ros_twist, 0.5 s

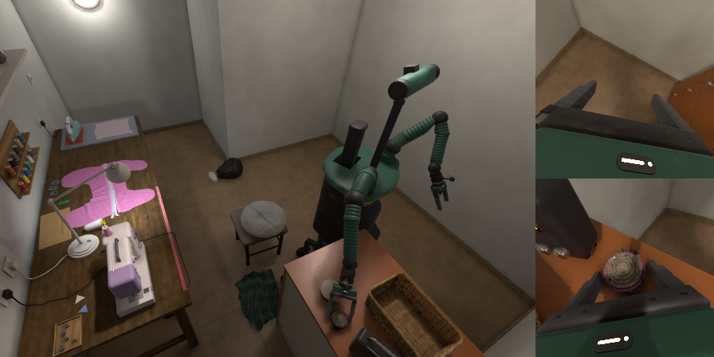R 318 -871 879, 31 -67 -67, -91 -42 0, 91. L 497 175 971, 58 -6 -81, -10 -99 0, 110. Base. Camera 334 -1510 2211, -46 59 -67, 76 64 4

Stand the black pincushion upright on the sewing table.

right_twist: {linear: {x: 0.007, y: -0.015, z: -0.018}, angular: {x: 0.00, y: 0.00, z: 0.00}}
right_gripper: {position: 0.091}
left_twist: {linear: {x: 0.000, y: 0.000, z: 0.000}, angular: {x: 0.00, y: 0.00, z: 0.00}}
left_gripper: {position: 0.110}
cmd_vel: {linear: {x: 0.000, y: 0.000}, angular: {z: 0.000}}
